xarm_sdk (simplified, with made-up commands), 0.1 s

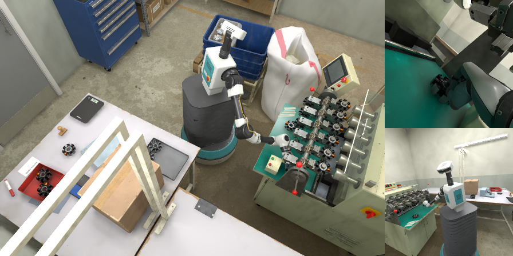R 270 -763 726, -8 -53 -84, -9 -84 54, 0, tips 21 44 81, 18 48 125, 6 44 75, -10 40 66, -22 39 59. Base. Camera -621 -1220 2469, 18 50 -85, 94 -34 0
arm.set_servo_cartesian([270.3, -762.6, 726.4, 147.4, 1.0, -6.7])
arm.set_gripper_position(0)
arm.move_thumb(21.0, 43.8, 80.6)
arm.move_index(17.5, 47.9, 124.6)
arm.move_middle(6.1, 43.8, 74.8)
arm.move_ring(-9.9, 39.9, 65.9)
arm.move_little(-21.9, 39.0, 59.5)
base.move(0.0, 0.0, 0.0)

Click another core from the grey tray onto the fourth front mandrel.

arm.set_servo_cartesian([279.5, -749.8, 725.1, 147.8, 0.8, -6.7])
arm.move_thumb(21.6, 44.2, 80.6)
arm.move_index(16.8, 48.3, 124.3)
arm.move_middle(6.1, 43.8, 74.7)
arm.move_ring(-9.9, 39.9, 65.8)
arm.move_little(-21.9, 39.0, 59.4)
base.move(0.1, 0.0, 0.0)
